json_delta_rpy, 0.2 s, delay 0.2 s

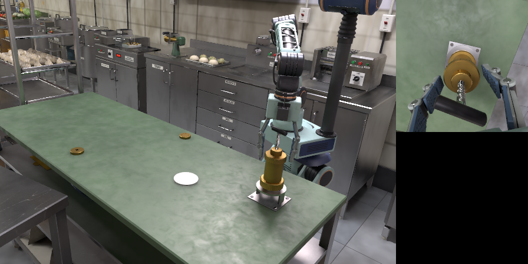R 404 379 171, 0 -1 -100, -75 66 -1, 81. Base. Camera 1075 1136 644, -42 -82 -39, -90 44 4

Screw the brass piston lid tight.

{"arm": {"grip": 0.40}}
